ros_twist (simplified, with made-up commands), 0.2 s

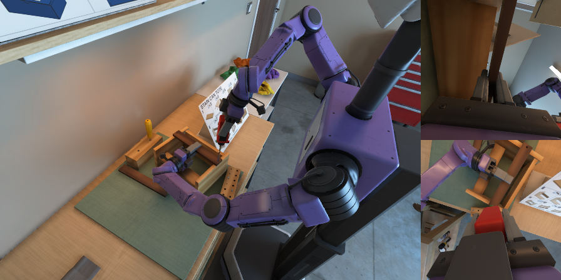R 413 47 341, 24 12 -96, 46 -89 0, 46. L 529 14 145, -21 -98 0, 0 0 100, 16. Base. Camera 218 633 874, 27 -66 -70, -89 -45 9

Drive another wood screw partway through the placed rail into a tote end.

right_twist: {linear: {x: -0.003, y: -0.002, z: -0.005}, angular: {x: 0.00, y: 0.00, z: 0.00}}
right_gripper: {position: 0.036}
left_twist: {linear: {x: 0.000, y: 0.000, z: 0.000}, angular: {x: 0.00, y: 0.00, z: 0.00}}
left_gripper: {position: 0.000}
cmd_vel: {linear: {x: 0.000, y: 0.000}, angular: {z: 0.00}}
